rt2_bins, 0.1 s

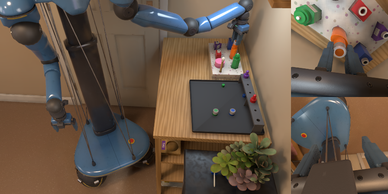R 148 -225 727, -14 2 -99, -35 -94 3, 94. L 160 847 971, 0 0 -100, -100 2 0, 27. Base. Camera 1098 -107 1821, -65 25 -72, 40 91 -5

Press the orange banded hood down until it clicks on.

0 128 128 128 128 128 128 0 128 128 130 128 128 128 195 128 128 128
